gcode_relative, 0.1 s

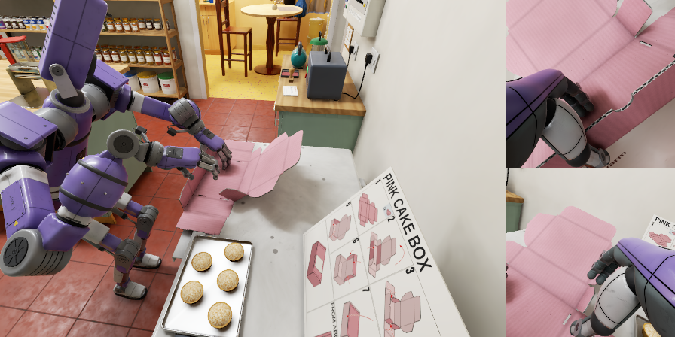R 558 -130 124, 29 28 -91, 93 12 34, 63, tips 15 8 124, 21 86 125, 4 86 125, -12 87 122. L 539 48 16, 4 -1 -100, -98 20 -4, 59, tips 15 -10 124, 21 -85 125, 4 -84 125, -12 -80 122. Base. Camera 777 -663 593, -10 77 -63, 99 13 0

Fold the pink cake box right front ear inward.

T1 G91 G1 X-15.9 Y-2.4 Z-5.5 A-0.7 B-4.4 C3.0 S62.9
T2 G91 G1 X0.0 Y0.0 Z0.0 A0.0 B0.0 C0.0 S42.3
T2 M100 (thumb) -0.3 2.1 0.4
T2 M100 (middle) -0.1 1.0 -0.2
T2 M100 (ring) 0.0 1.6 0.0
